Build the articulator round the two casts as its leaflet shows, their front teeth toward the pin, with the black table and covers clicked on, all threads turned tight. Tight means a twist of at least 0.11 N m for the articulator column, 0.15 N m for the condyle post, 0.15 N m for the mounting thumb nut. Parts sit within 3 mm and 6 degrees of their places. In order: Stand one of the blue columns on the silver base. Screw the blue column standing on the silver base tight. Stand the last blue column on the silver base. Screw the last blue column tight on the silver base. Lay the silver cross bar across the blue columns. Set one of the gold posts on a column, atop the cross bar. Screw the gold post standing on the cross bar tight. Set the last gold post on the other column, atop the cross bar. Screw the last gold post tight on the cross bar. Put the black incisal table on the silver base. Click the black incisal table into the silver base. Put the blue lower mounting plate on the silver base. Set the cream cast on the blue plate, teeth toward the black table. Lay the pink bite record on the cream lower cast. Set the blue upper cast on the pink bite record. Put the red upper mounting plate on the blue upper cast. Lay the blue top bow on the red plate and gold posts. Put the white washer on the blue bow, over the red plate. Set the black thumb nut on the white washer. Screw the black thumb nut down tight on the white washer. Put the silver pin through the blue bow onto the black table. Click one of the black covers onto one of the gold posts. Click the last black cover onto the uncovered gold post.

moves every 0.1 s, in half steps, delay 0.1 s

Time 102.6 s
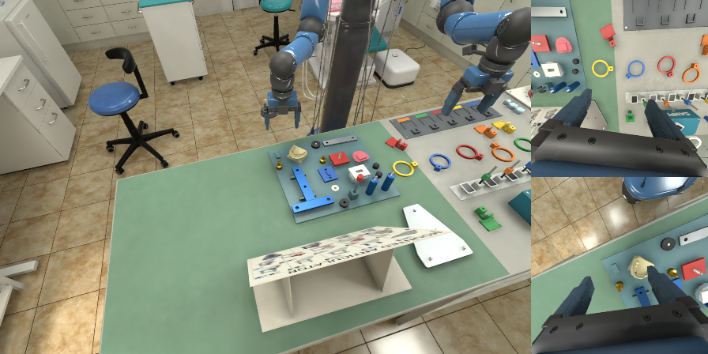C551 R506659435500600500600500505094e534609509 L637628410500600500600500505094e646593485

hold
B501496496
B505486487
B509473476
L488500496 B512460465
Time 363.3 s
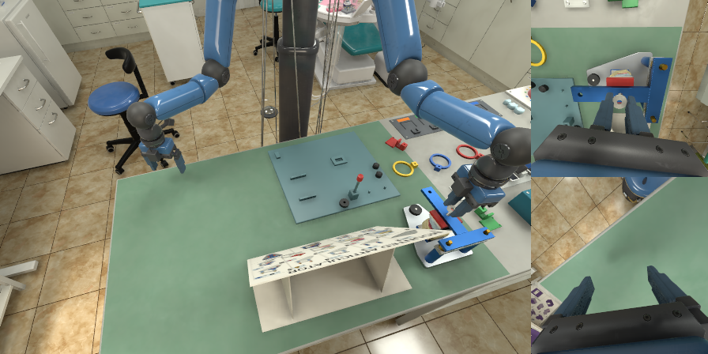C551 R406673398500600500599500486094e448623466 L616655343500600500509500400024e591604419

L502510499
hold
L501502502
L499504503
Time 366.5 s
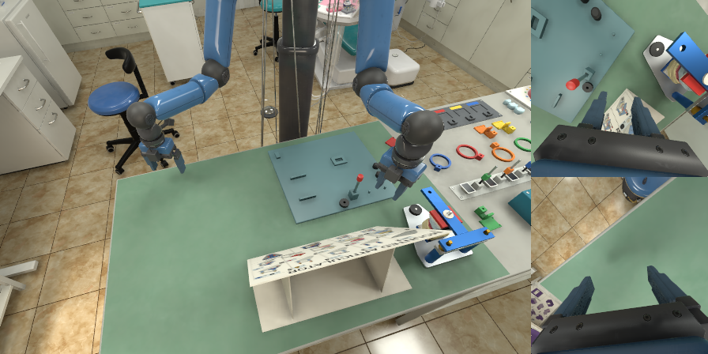C551 R406673398500600500599500486094e448623466 L575658361501600499571499430044e573620439

L419578537501458502500
L445574526500472500500
L471552515498486501500
L490530507
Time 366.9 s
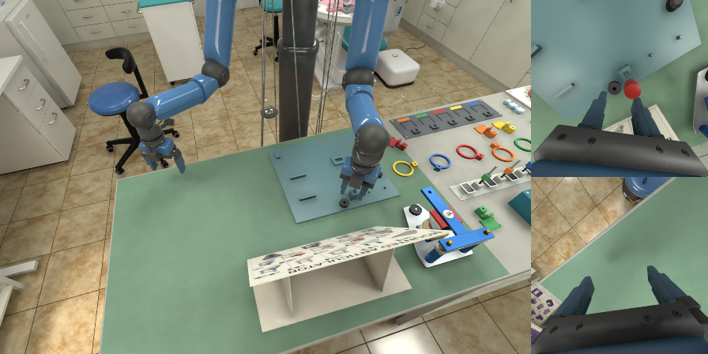C551 R406673399500600500599500486094e448623466 L556676370501600500590499457044e568624449

L498512501501498502500
L500504500
hold
hold
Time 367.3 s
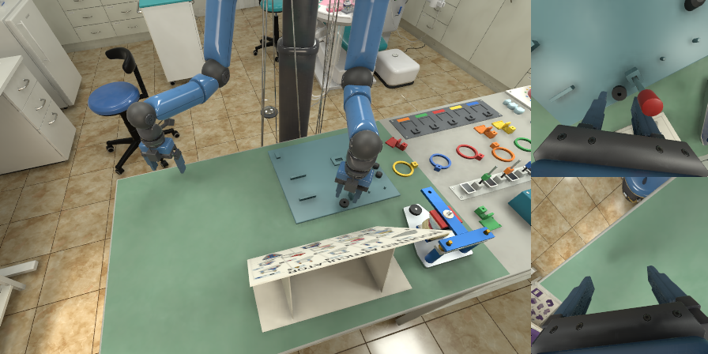C551 R406673398500600500599500486094e448623466 L556678370500600500591500459044e568624449

L500514500
L500532500
L500538500
L500536500
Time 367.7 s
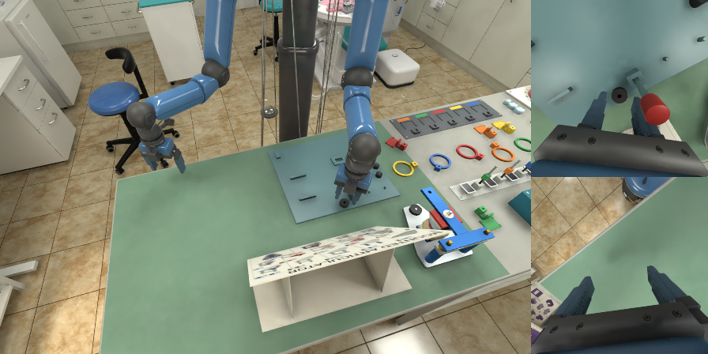C551 R406673399500600500599500486094e448623466 L556683370500600500591500458044e568624449

L500524500
L500512500
L500504500
hold
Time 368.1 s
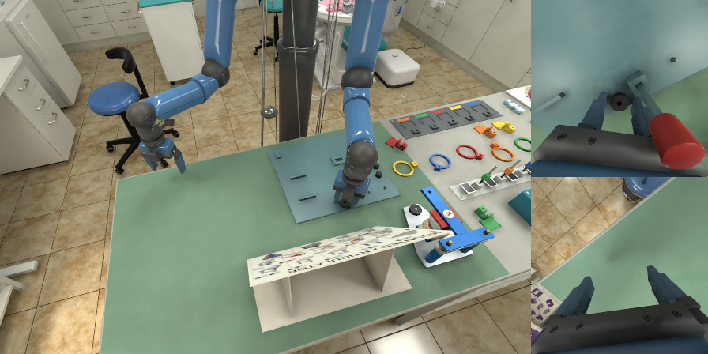C551 R406673398500600500599500486094e448623466 L556688370500600500591500458044e568624449

L500500500498500501483
hold
hold
hold
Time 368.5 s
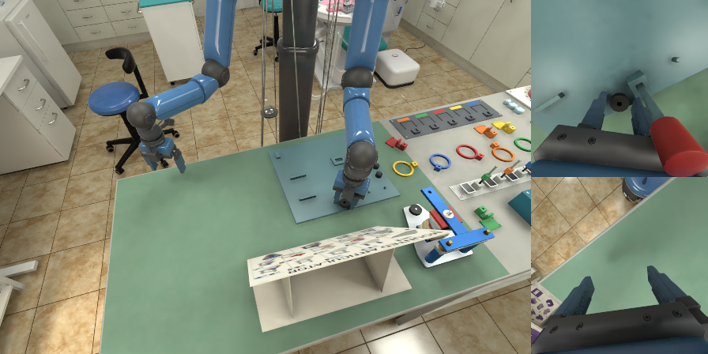C551 R406673398500600500599500486094e448623466 L556688370500600500591500458044e568624449

hold
hold
L501498502
L501494502
L500488500
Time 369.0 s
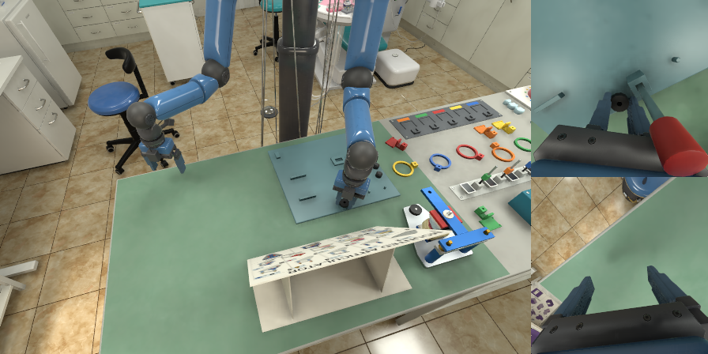C551 R406673398500600500599500486094e448623466 L556688370500600500591500458031e568624449

L500474500
L500464500
L501474502
hold
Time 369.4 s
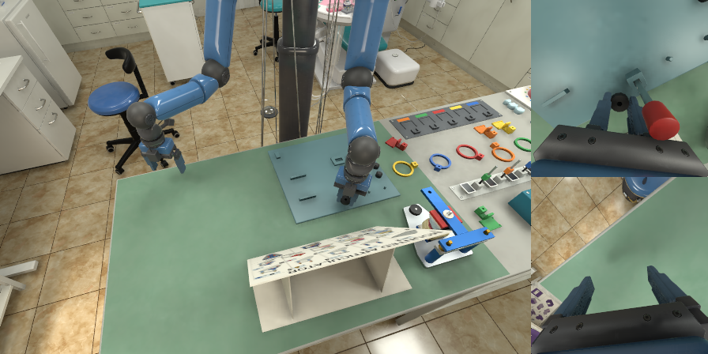C551 R406673398500600500599500486094e448623466 L556683370500600499591500458031e568624449

L500500500
hold
L501496497500496500500
L510484486500476500500
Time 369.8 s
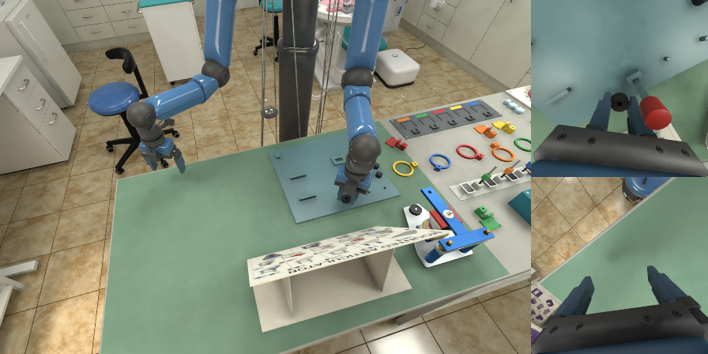C551 R406673398500600500599500486094e448623466 L556681370500600500591500460031e568624449

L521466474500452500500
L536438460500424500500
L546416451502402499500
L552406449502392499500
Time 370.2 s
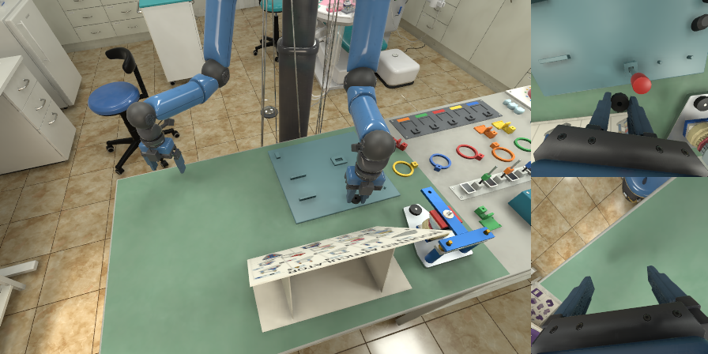C551 R406673399500600500599500486094e448623466 L563669362500600500599500514031e569621441

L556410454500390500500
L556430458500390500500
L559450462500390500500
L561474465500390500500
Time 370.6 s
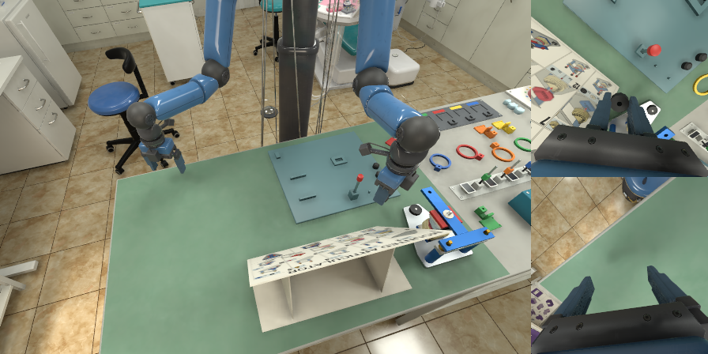C551 R406673398500600500599500486094e448623466 L574654353500600500563500577029e572616432

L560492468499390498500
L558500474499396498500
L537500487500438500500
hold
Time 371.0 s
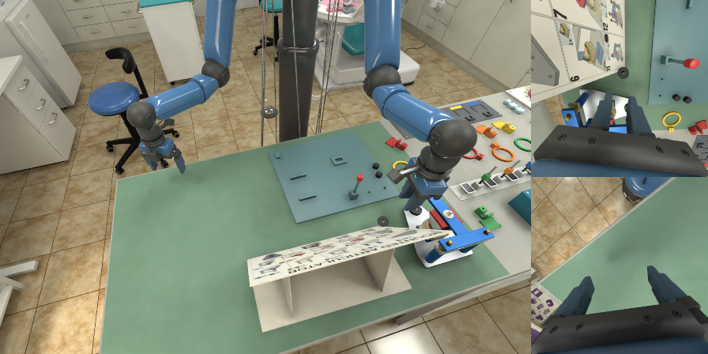C551 R406673398500600500599500486094e448623466 L588652347500600500488500599027e578611424

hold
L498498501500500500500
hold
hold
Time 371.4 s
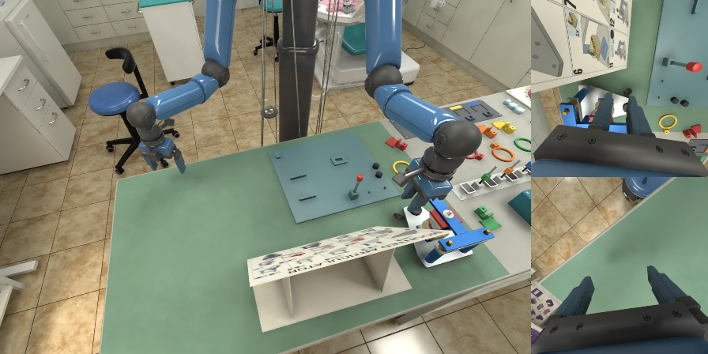C551 R406673399500600500599500486094e448623466 L588652347500600501487499599027e579611424

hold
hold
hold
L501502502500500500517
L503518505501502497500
